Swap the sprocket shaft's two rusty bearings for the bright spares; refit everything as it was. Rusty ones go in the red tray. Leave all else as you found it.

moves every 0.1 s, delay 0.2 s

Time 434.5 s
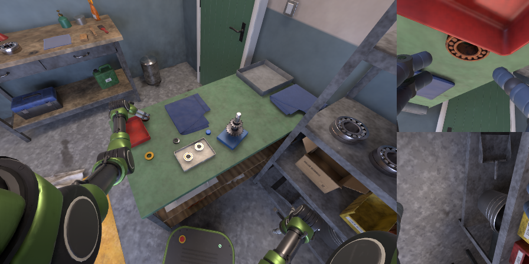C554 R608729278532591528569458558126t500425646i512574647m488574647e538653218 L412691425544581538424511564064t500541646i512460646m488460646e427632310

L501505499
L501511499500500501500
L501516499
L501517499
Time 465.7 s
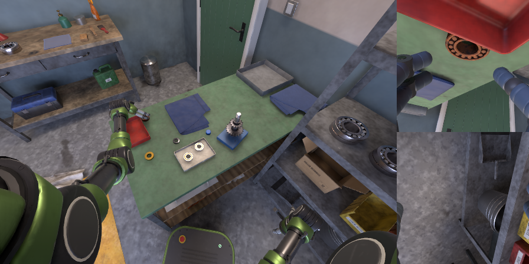C554 R608729278532591528569458558126t500425646i512574647m488574647e538653218 L412691425543582538424511564064t500542646i512460646m488460646e428631311

L500511498
L500516498
L500517498
L500515499
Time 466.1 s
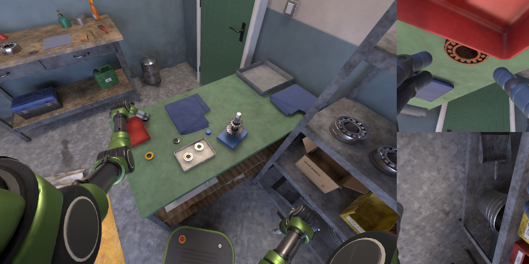C554 R608729278532591528569458558126t500425646i512574647m488574647e538653218 L412694425543582538424511564064t500542646i512460646m488460646e427631311

L500512499
hold
hold
hold
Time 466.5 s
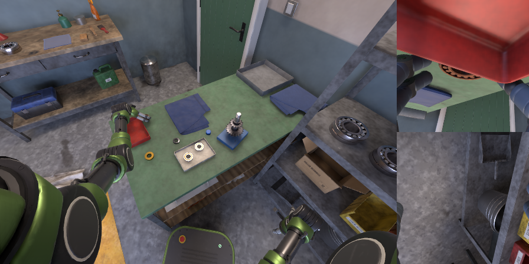C554 R608729278532591528569458558126t500425646i512574647m488574647e538653218 L412699425543582538424511564064t500542646i512460646m488460646e427630312

hold
L501491499
L501483499
L501477499
L501477498
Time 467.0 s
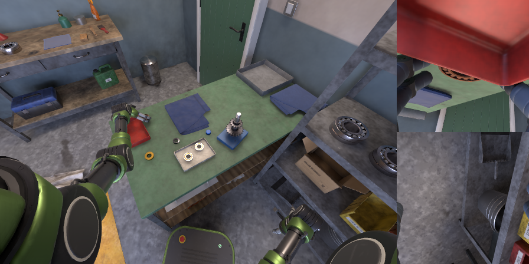C554 R608729278532591528569458558126t500425646i512574647m488574647e538653217 L412696425543582538424510564064t500542646i512460646m488460646e427630312

L501483499
hold
hold
L500498499
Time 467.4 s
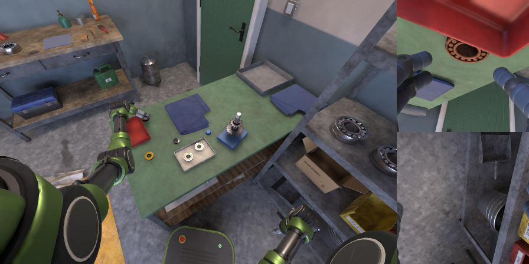C554 R608729278532591528569458558126t500425646i512574647m488574647e538653218 L412691425543582538424511564064t500542646i512460646m488460646e428631311

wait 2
L500505498
L500511498
L500516499
L500516499
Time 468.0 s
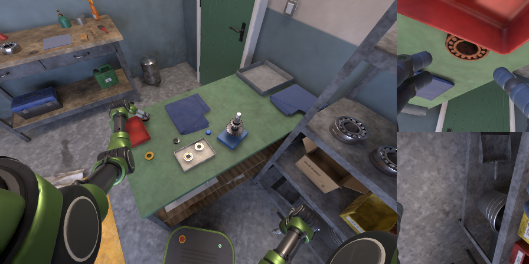C554 R608729278532591528569458558126t500425646i512574647m488574647e538653218 L412693424543582538424511564064t500542646i512460646m488460646e427631311

L501515499
L501512498
hold
hold
